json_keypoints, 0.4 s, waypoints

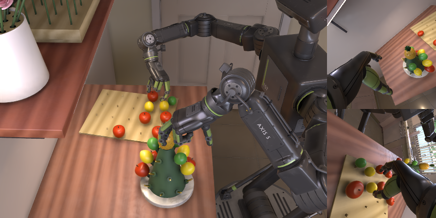R 478 -255 94, 32 24 -92, -64 77 -2, 64, tips 15 7 125, 24 86 126, 6 87 126, -10 40 66, -22 39 60. L 471 279 363, 0 0 -100, -96 26 0, 96, tips 15 11 123, 24 -105 124, 6 -105 125, -10 -40 66, -21 -39 60. Base. Camera 623 878 1015, -11 -74 -66, -99 17 -2
{"right": {"points": [439.3, -284.0, 203.5, 504.6, -287.3, 94.4, 450.8, -222.7, 92.7], "thumb": [15.4, 7.2, 124.6], "index": [24.1, 86.0, 125.7], "middle": [5.8, 86.6, 125.6], "ring": [-9.8, 40.0, 65.7], "little": [-21.6, 39.0, 59.7]}, "left": {"points": [471.4, 278.8, 482.6, 415.0, 294.4, 362.8, 526.9, 263.7, 362.4], "thumb": [15.0, 11.3, 123.0], "index": [23.9, -105.4, 124.4], "middle": [5.9, -105.4, 125.3], "ring": [-10.2, -40.1, 66.4], "little": [-21.4, -38.8, 59.6]}, "base": [0.0, 0.0, 0.000]}

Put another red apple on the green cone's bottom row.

{"right": {"points": [451.8, -335.0, 193.1, 511.2, -341.3, 80.8, 457.3, -276.7, 80.2], "thumb": [15.5, 7.3, 124.6], "index": [24.4, 86.9, 125.5], "middle": [5.8, 87.3, 125.4], "ring": [-9.8, 39.9, 65.4], "little": [-21.4, 39.0, 59.8]}, "left": {"points": [471.5, 278.8, 482.4, 415.0, 294.4, 362.7, 526.9, 263.8, 362.1], "thumb": [15.0, 12.0, 123.1], "index": [23.6, -105.5, 124.3], "middle": [5.9, -105.2, 125.3], "ring": [-10.2, -40.2, 66.3], "little": [-21.0, -38.8, 59.9]}, "base": [0.0, 0.1, 0.000]}
